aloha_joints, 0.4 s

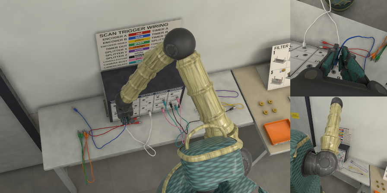R joints 134 5 19 121 -53 -23 87, 615 -102 157, 3 -3 -100, 44 90 -1, 11. Torso joints 787. Base. Camera 11 340 1729, 36 -34 -87, -65 -76 3
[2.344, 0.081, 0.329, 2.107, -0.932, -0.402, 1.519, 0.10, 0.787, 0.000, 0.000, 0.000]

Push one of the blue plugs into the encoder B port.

[2.347, 0.079, 0.328, 2.108, -0.946, -0.399, 1.533, 0.00, 0.786, 0.000, 0.000, 0.000]
